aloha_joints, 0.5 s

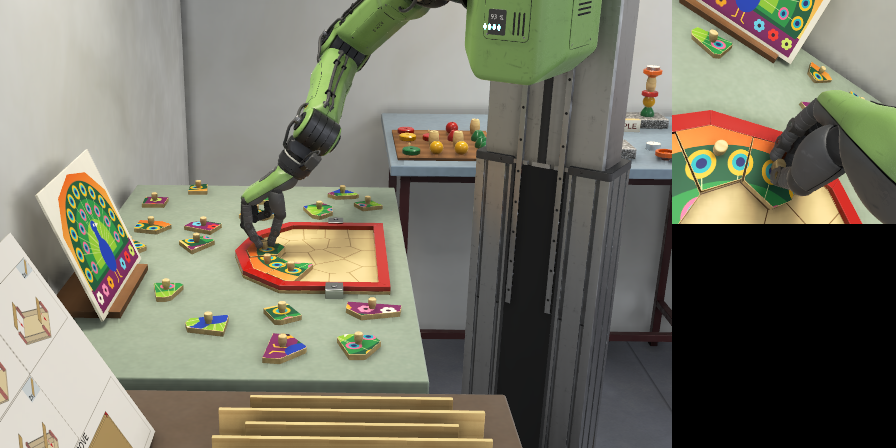R joints -44 51 125 -70 99, 257 -394 816, 2 7 -100, 54 -84 -5, 5, tips 14 36 124, 24 57 126, 6 55 126, -10 42 59. Torso joints 757. Base. Camera 1446 609 1404, -77 -54 -34, -58 81 1
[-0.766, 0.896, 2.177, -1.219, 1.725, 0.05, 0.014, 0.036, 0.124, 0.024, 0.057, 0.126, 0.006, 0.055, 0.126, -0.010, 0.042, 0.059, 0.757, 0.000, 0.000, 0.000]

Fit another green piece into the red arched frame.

[-0.762, 0.887, 2.167, -1.211, 1.716, 0.00, 0.015, 0.038, 0.124, 0.023, 0.055, 0.125, 0.006, 0.054, 0.125, -0.010, 0.042, 0.058, 0.757, 0.000, 0.000, 0.000]
